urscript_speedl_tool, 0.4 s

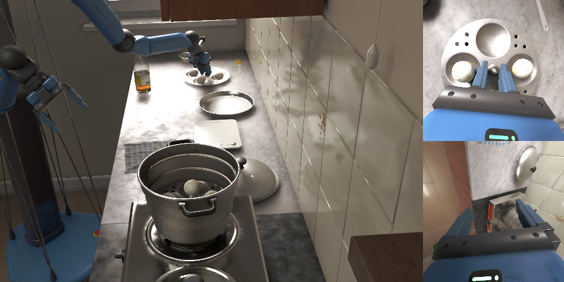R -427 649 1275, 61 79 -9, 77 -55 32, 94. L -52 896 2207, 26 87 43, 86 0 -52, 27. Base. Camera 928, -1 50 87, 100 3 0

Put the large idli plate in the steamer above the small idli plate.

speedl(in_tool([0.000, 0.000, 0.000, 0.00, 0.00, 0.00]), a=5) # right
rq_move(0) # right
speedl(in_tool([0.000, 0.000, 0.002, 0.00, 0.00, 0.00]), a=5) # left
rq_move(255) # left
set_base([0.000, 0.000, 0.000])
